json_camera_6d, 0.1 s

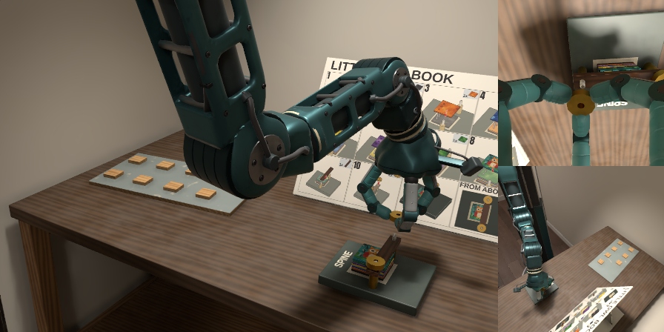R 235 90 823, -2 92 39, -90 15 -40, 22, tips 0 -19 136, 16 9 136, -17 10 136. Base. Camera 1330, 2 -92 -39
{"arm": {"position": [0.235, 0.090, 0.823], "rotation": [0.428, 0.359, -0.829, -0.903, 0.145, -0.404], "gripper": 0.022, "thumb": [0.000, -0.019, 0.136], "index": [0.016, 0.009, 0.136], "middle": [-0.017, 0.010, 0.136]}, "base": [0.000, 0.000, 0.000]}

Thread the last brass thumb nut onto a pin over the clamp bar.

{"arm": {"position": [0.234, 0.090, 0.821], "rotation": [0.428, 0.357, -0.830, -0.903, 0.138, -0.406], "gripper": 0.007, "thumb": [0.000, -0.017, 0.134], "index": [0.014, 0.005, 0.134], "middle": [-0.014, 0.005, 0.133]}, "base": [0.000, 0.000, 0.000]}
